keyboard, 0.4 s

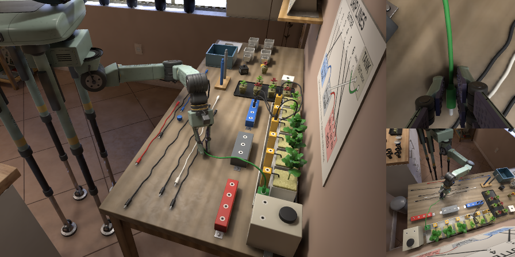R 34 697 742, 11 91 -40, -96 0 -26, 15. Base. Camera 724, -1 63 78, 100 1 0

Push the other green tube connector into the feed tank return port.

> x15
